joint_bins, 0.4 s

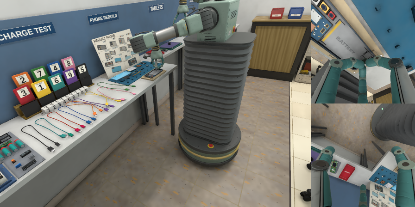R joints 103 53 -76 123 -119 133 114, 380 -246 1082, 0 0 -100, 0 100 0, 142, tips 0 -82 147, 71 41 147, -71 41 147. L joints 74 42 -91 121 -135 96 41, 403 148 827, 0 -10 -99, 99 -15 2, 4, tips 0 15 133, 6 -2 132, -7 -5 133. Torso joints 349. Base. Camera -298 1200 1310, 49 -68 -54, -84 -54 -8

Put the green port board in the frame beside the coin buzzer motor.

128 128 128 128 128 128 128 255 128 128 128 128 128 128 128 128 128 128 131 127 132 127 128 128 0 128 128 128 128 128 128 128 128 128 128 128 128 128
